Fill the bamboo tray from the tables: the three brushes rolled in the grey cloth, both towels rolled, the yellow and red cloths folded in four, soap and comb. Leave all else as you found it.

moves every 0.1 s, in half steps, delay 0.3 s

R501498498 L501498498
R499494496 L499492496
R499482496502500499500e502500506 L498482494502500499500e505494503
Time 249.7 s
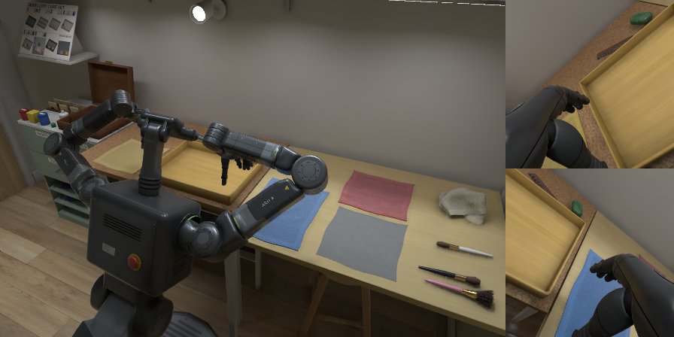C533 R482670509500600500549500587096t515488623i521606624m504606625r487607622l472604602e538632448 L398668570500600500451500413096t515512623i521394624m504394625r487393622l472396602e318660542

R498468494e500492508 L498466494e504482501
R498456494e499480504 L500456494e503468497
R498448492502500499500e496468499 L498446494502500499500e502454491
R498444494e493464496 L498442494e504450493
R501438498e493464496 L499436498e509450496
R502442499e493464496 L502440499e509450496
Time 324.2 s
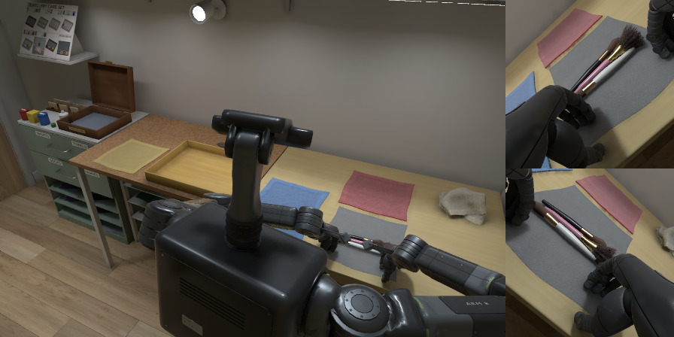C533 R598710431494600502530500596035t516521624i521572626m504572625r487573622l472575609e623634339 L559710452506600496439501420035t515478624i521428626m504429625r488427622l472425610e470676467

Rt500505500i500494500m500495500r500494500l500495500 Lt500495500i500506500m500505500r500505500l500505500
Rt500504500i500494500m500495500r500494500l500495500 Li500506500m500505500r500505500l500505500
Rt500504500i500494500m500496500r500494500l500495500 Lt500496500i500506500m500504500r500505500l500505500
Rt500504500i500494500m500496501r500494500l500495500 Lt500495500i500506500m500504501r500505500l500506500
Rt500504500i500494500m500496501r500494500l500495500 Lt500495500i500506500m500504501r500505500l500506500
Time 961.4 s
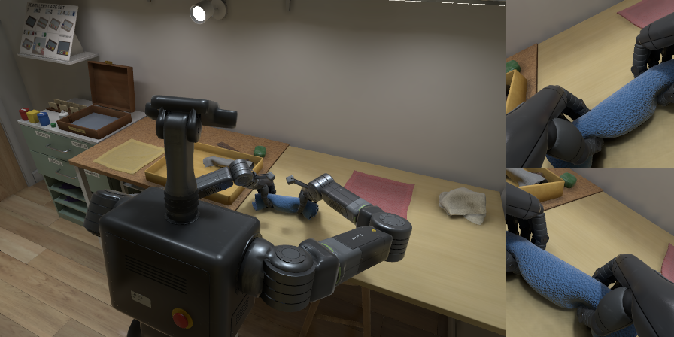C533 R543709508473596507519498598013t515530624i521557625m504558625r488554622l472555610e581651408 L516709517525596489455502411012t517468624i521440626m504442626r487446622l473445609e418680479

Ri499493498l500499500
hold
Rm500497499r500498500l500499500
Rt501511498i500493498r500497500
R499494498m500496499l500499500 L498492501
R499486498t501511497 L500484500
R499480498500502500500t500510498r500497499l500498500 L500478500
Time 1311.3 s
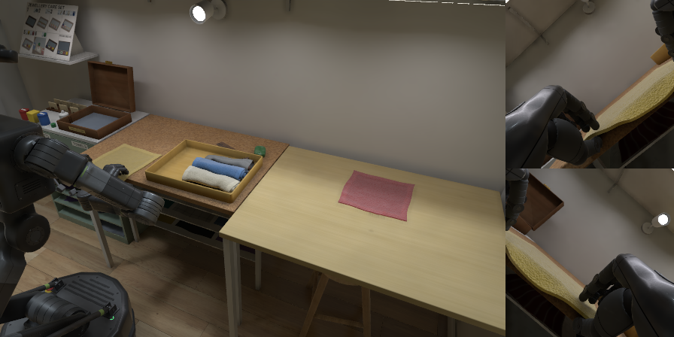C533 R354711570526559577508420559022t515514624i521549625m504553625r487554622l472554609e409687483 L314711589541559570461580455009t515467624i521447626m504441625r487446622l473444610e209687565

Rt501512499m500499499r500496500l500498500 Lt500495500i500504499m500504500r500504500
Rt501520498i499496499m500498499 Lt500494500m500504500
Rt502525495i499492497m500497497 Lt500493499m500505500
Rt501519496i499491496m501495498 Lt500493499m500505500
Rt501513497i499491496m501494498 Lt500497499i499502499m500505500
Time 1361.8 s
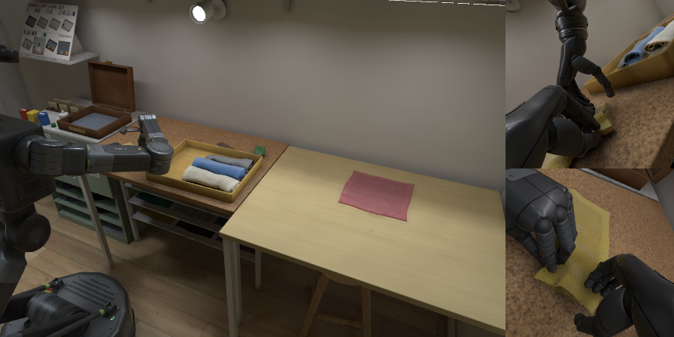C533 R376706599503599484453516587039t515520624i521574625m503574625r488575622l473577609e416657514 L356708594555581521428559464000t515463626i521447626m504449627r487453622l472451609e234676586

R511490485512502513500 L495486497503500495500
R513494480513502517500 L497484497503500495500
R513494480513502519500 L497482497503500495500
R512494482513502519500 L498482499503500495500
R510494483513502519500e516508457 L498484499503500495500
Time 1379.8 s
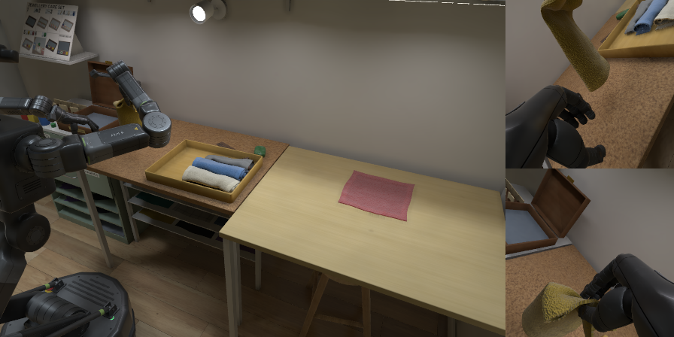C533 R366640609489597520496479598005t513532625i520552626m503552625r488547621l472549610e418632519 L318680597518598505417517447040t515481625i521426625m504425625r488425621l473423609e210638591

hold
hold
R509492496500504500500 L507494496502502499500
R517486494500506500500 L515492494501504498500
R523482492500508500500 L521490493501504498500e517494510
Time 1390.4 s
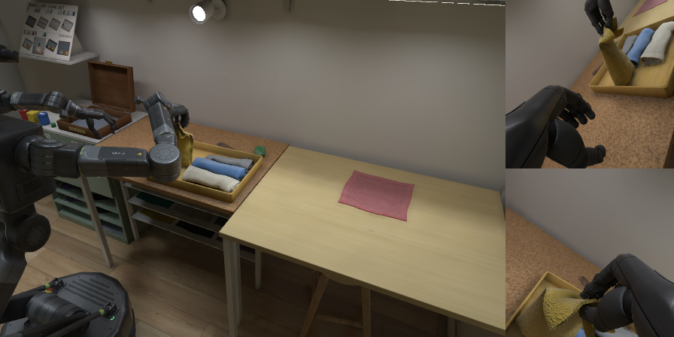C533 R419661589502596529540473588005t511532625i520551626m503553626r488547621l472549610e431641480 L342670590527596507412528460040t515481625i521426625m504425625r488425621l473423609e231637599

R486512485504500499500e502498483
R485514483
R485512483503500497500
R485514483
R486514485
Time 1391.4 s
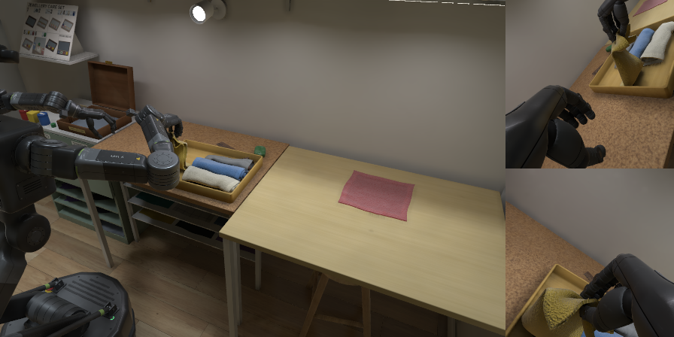C533 R413668582504594533539468587005t511532625i520551626m503553626r488547621l472549610e432643472 L342670590527596507412528460040t515481625i521426625m504425625r488425621l473423609e231637599

R486512485
R488514487
R488514487
R488514487
R488514485
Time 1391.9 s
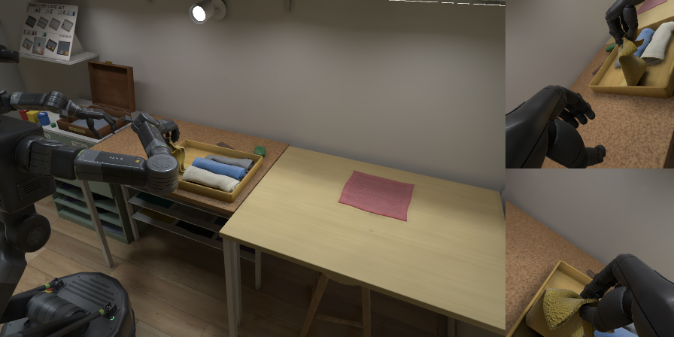C533 R410673578504594535539466586005t511532625i520551626m503553626r488547621l472549610e431644468 L342670590527596507412528460040t515481625i521426625m504425625r488425621l473423609e231637599

R488514485
R488514487
R488514487
R486514487
R488514487
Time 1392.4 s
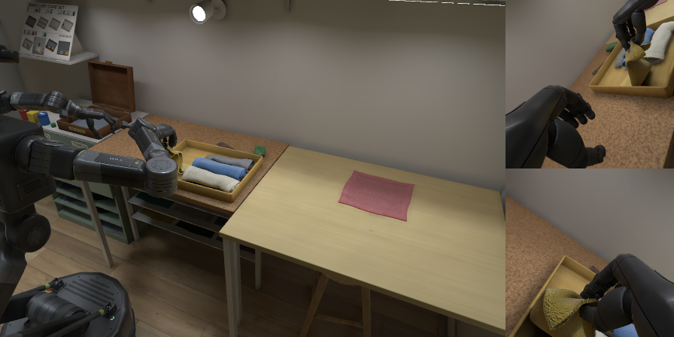C533 R408677575504594535539466586005t511532625i520551626m503553626r488547621l472549610e431644465 L342670590527596507412528460040t515481625i521426625m504425625r488425621l473423609e231637599

R488514487
R488514485
R486516485
R488514487
R492508492
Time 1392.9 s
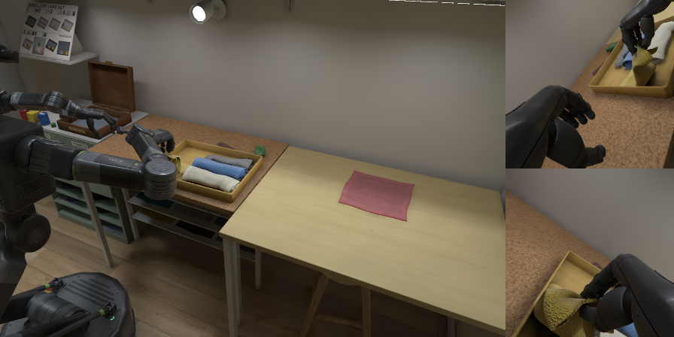C533 R405681572504594535539466586005t511532625i520551626m503553626r488547621l472549610e431645464 L342670590527596507412528460040t515481625i521426625m504425625r488425621l473423609e231637599

hold
hold
hold
hold
hold
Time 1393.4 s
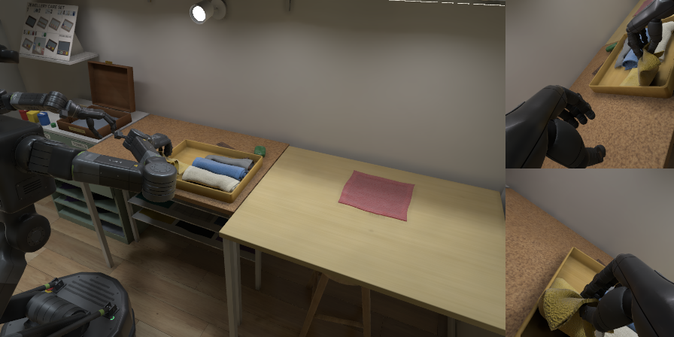C533 R403684570504594535539466586005t511532625i520551626m503553626r488547621l472549610e430646462 L342670590527596507412528460040t515481625i521426625m504425625r488425621l473423609e231637599

R502498506489500505500
R505498511478502510500
R506498517470500512500
R505498517468500512500
R505498517468500512500e501492553
R504498515470500512500 L498498499
R504502515470500512500
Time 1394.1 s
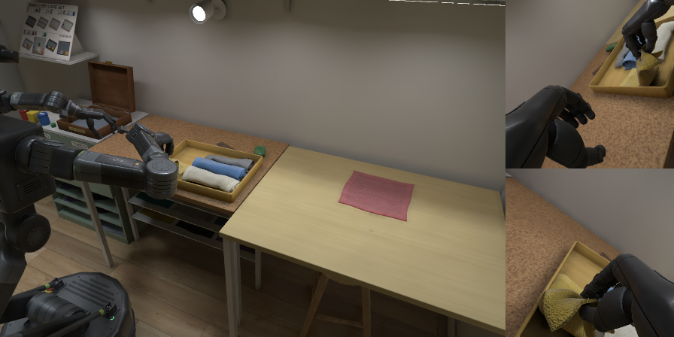C533 R405684572498598521541482589005t511532625i520551626m503553626r488547621l472549610e431646470 L342670590527596507412528460040t515481625i521426625m504425625r488425621l473423609e231637599

R505506517472500511500
R505506519474500511500
R507506519476500510500
R506506517476500510500
R506508517474502511500t505523493
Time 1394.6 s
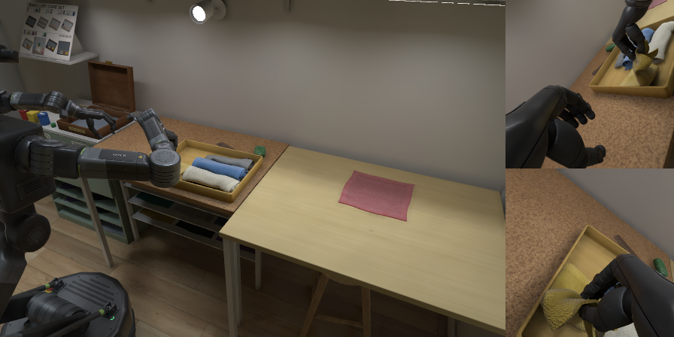C533 R406685575488599498541507591005t512532625i520550626m503552625r488547621l472549610e431645480 L342670590527596507412528460040t515481625i521426625m504425625r488425621l473423609e231637599

R505508519474502511500
R505508519476500510500
R504508515478500510500
R505510513481500507500i500489496
R505510511483500506500
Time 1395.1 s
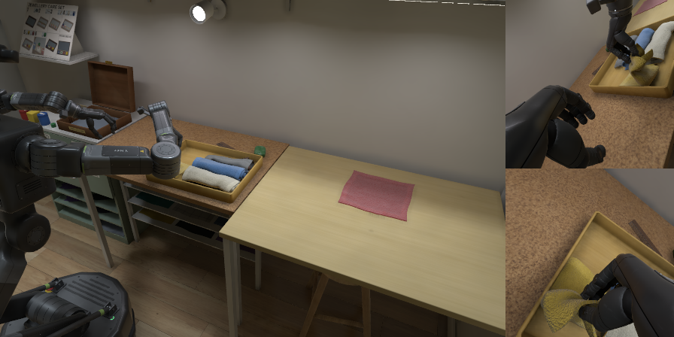C533 R407688579477594475540533586005t512531625i520550626m503552625r488547621l472549610e428645496 L342670590527596507412528460040t515481625i521426625m504425625r488425621l473423609e231637599

R503512512483500506500
R503512512483500506500t505525492i498489496m501493498
R504514514483500506500
R505512513483500506500
R505512511483500506500
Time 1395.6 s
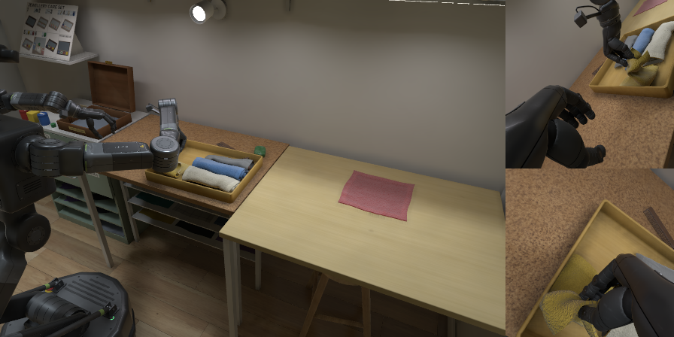C533 R409690582471588462537547580005t512530626i522549625m503552625r488547621l472549610e425646503 L342670590527596507412528460040t515481625i521426625m504425625r488425621l473423609e231637599

R505512511485500506500
R503512510485500506500
R502506508491500504500
hold
hold
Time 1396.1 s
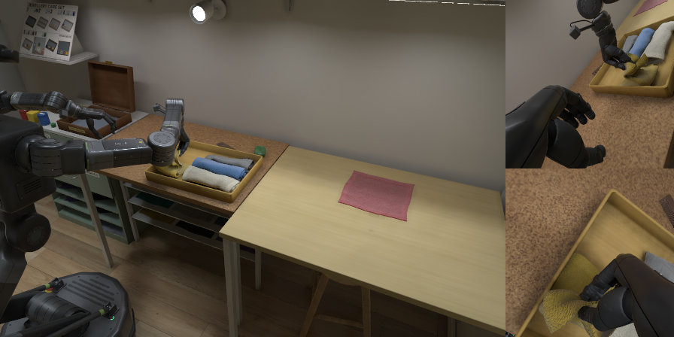C533 R410694585465578449533561572004t512530626i521549625m504551626r488547621l472549610e419646515 L342670590527596507412528460040t515481625i521426625m504425625r488425621l473423609e231637599

hold
hold
R496492491503500497500
R492486484509500496500
R491482480513500495500
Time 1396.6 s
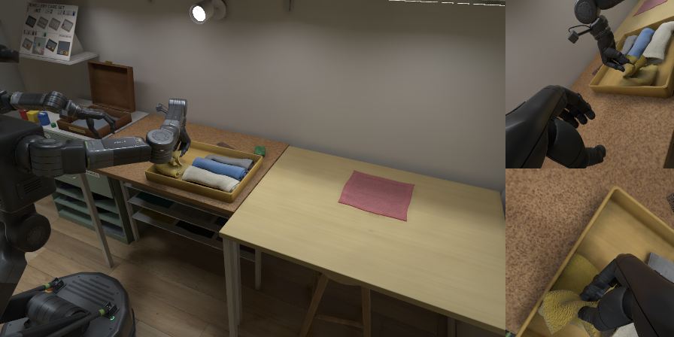C533 R410695586464576446532564570004t512530626i521549625m504551626r488547621l472549610e418646516 L342670590527596507412528460040t515481625i521426625m504425625r488425621l473423609e231637599

R490482478515500494500
R491482480513500495500e521492462
R491482480513500495500
R491482482513500495500
R491482480513500495500
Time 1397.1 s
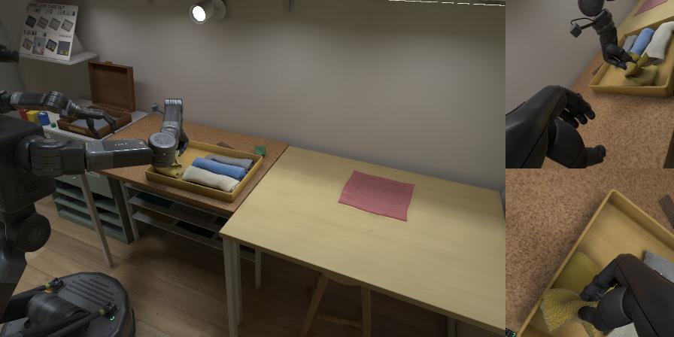C533 R409692583467582453534557575004t512530626i521549625m504551626r488547621l472549610e422646509 L342670590527596507412528460040t515481625i521426625m504425625r488425621l473423609e231637599

R491482480513500495500
R491482480513500495500
R491484480513500495500
R491484480515500494500
R491488480513500495500
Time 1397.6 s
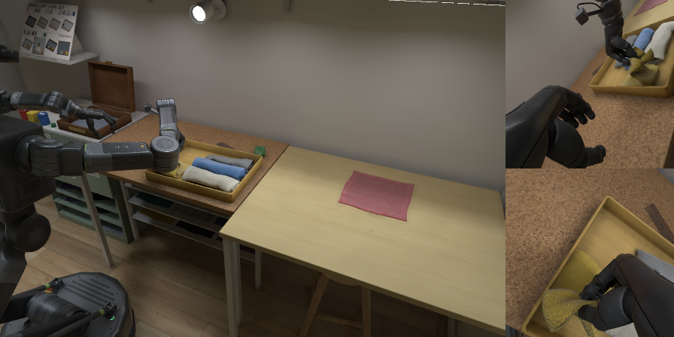C533 R407689579472588462537546581004t512531626i521550626m504551626r488547621l472549610e426645500 L342670590527596507412528460040t515481625i521426625m504425625r488425621l473423609e231637599

R491494480513500495500
R491498480513500495500
R491500480513500495500
R490500478513500495500
R488500478513500495500
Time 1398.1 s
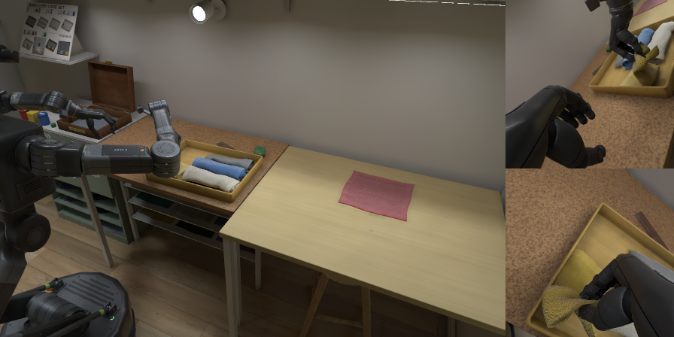C533 R405686574477593473539535585004t512532625i521550626m504552626r488547621l472549610e429644491 L342670590527596507412528460040t515481625i521426625m504425625r488425621l473423609e231637599

R489500480513500495500
R491500480513500495500
R491500480513500495500
R491498480513500495500
R492502486
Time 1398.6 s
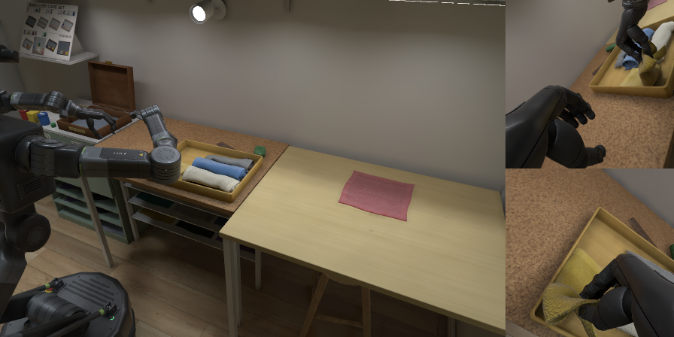C533 R403687569482597485540522589004t512532625i521551626m504552627r488547621l472549610e431645481 L342670590527596507412528460040t515481625i521426625m504425625r488425621l473423609e231637599

R494504493
R497506497
R498506499
R502504506494500502500
R504502514489500505500
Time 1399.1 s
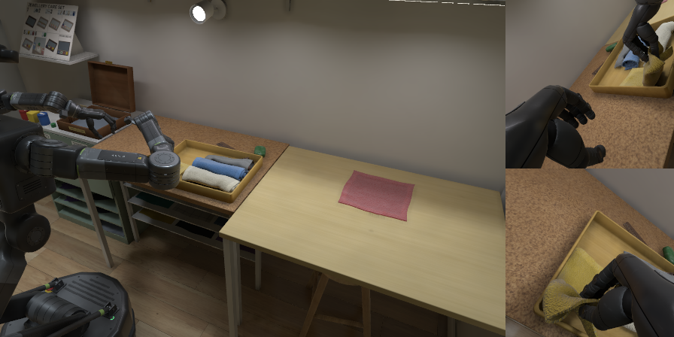C533 R402688567485598491541514590004t513532625i521551626m504552627r488547621l472549610e431645476 L342670590527596507412528460040t515481625i521426625m504425625r488425621l473423609e231637599

R507500521483502506500
R507498521483502506500
R507498521483500506500
R507498519483500506500
R507498519483500506500
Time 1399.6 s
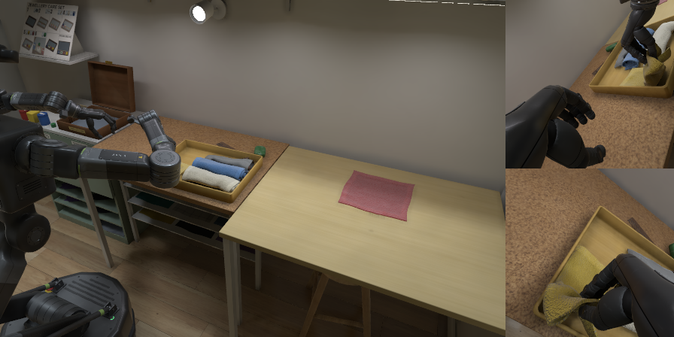C533 R403689569481597483541523588004t512532625i521551626m504552627r488547621l472549610e430646483 L342670590527596507412528460040t515481625i521426625m504425625r488425621l473423609e231637599

R507498519485500506500
R507500521485500506500
R507500521483500506500e490492542
R507502519485500506500
R506506517487500505500
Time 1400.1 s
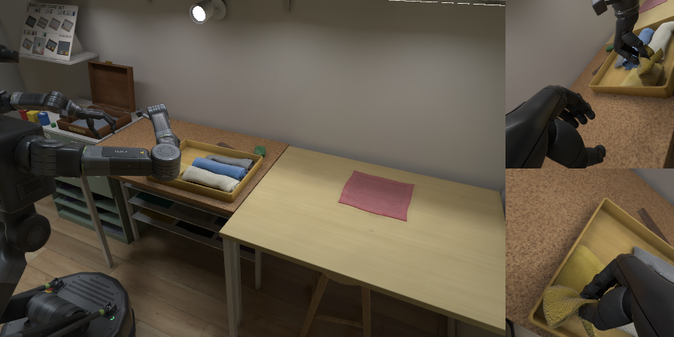C533 R405690573475592470539538584004t512532625i521551626m504552626r488547621l472549610e428646493 L342670590527596507412528460040t515481625i521426625m504425625r488425621l473423609e231637599

R506508515487500505500
R506508515487500505500
R506508517489500505500
R506510517489500505500
R506510517487500505500
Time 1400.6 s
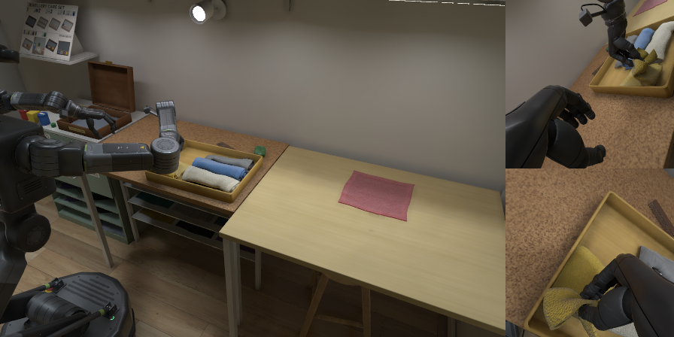C533 R407691577470587460536549579004t512532625i521550626m504552626r488547621l472549610e426645500 L342670590527596507412528460040t515481625i521426625m504425625r488425621l473423609e231637599

R504508515487500505500
R506508515489500505500
R506508515488500503500
R506510515486500504500
R504510515489500505500
